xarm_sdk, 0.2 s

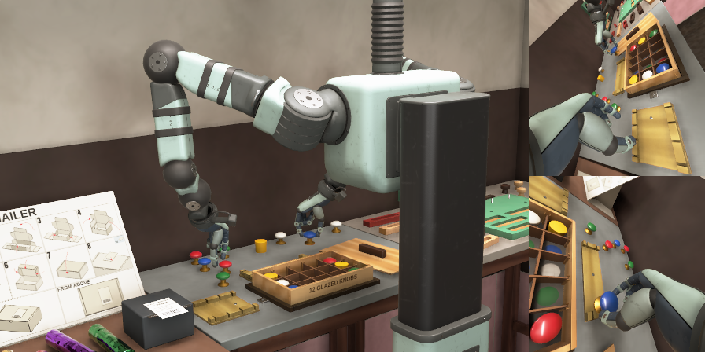R 433 -88 875, 0 0 -100, 74 68 0, 19, tips 13 17 104, 13 60 105, 6 37 57, -8 35 51. L 323 262 911, 0 1 -100, -61 79 1, 23, tips 12 -15 104, 12 -64 105, 5 -36 62, -8 -34 55. Base. Camera -992 1035 1451, 80 -55 -22, -57 -82 -3
right.set_servo_cartesian([432.9, -88.5, 875.0, -179.8, 0.0, 132.5])
right.set_gripper_position(199)
right.move_thumb(12.8, 16.9, 104.1)
right.move_index(13.0, 60.2, 105.0)
right.move_middle(5.6, 36.6, 56.8)
right.move_ring(-8.1, 34.6, 50.8)
left.set_servo_cartesian([323.2, 261.7, 911.3, 179.4, 0.2, -142.2])
left.set_gripper_position(242)
left.move_thumb(12.5, -14.7, 104.2)
left.move_index(12.2, -64.1, 105.3)
left.move_middle(5.3, -36.4, 62.1)
left.move_ring(-8.0, -33.8, 55.2)
base.move(0.0, 0.0, 0.0)

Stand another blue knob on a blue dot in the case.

right.set_servo_cartesian([387.6, -57.9, 874.7, -179.6, -0.4, 133.8])
right.set_gripper_position(41)
right.move_thumb(13.2, 21.6, 103.3)
right.move_index(13.5, 55.7, 104.3)
right.move_middle(5.6, 36.6, 57.0)
right.move_ring(-8.1, 34.2, 51.1)
left.set_servo_cartesian([323.1, 261.7, 911.4, 179.4, 0.2, -142.2])
left.set_gripper_position(240)
left.move_thumb(12.5, -14.3, 104.2)
left.move_index(12.2, -63.9, 105.3)
left.move_middle(5.3, -36.6, 61.9)
left.move_ring(-8.0, -33.8, 55.3)
base.move(-0.1, 0.0, 0.0)
